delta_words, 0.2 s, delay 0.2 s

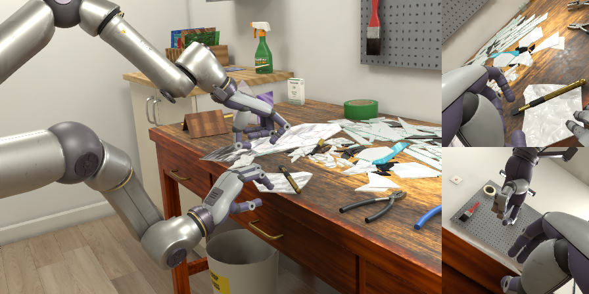R 52 391 962, 77 35 54, 29 -94 20, 31, tips 16 29 136, 25 76 138, 6 77 138, -14 73 134. L 67 316 1043, 4 100 2, -96 5 -29, 20, tips 17 -22 116, 26 -81 114, 5 -36 98, -11 -30 88. Camera 392, -2 28 96, 100 8 0

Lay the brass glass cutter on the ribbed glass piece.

R left 30 up 2 near 20 tipnear 4 tipleft 6 open 8t500494500i500503500m500503500r499507500 L left 19 up 14 away 6 tipaway 0 close 1t500499500i500500500m500500499r500500499
